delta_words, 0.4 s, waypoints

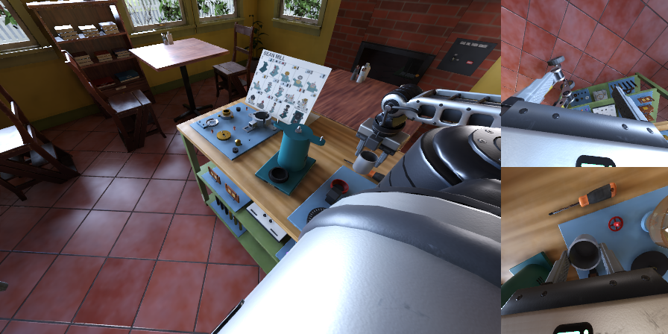R 383 411 425, 14 98 11, 60 0 -80, 54. L -392 337 -3, 0 100 0, -21 1 98, 110. Base. Head -42 47. Camera 1341, 0 73 68, 100 0 0

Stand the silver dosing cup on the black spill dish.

R left 98 up 106 away 1 tipaway 0 close 10 L right 0
